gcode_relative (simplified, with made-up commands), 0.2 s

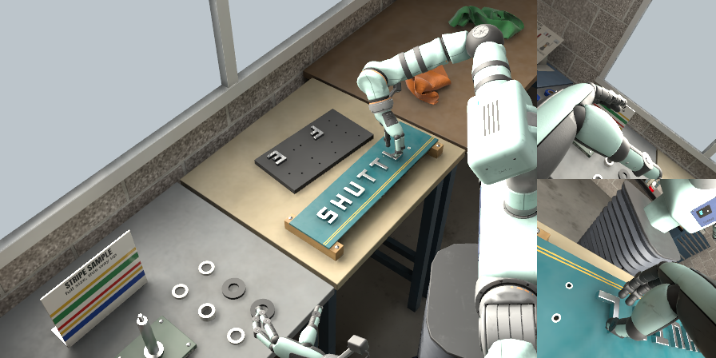R 327 -417 71, 1 2 -100, -61 79 1, 29, tips 12 19 104, 18 60 105, 3 60 105. L 435 329 371, 28 -95 -16, -96 -28 -3, 81, tips 13 10 103, 18 -89 104, 3 -89 105. Base. Camera 265 885 1292, 22 -66 -72, -97 -24 -7

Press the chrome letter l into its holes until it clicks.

T1 G91 G1 X-0.6 Y-1.9 Z0.1 A-0.1 B-0.3 C19.6 S29.2
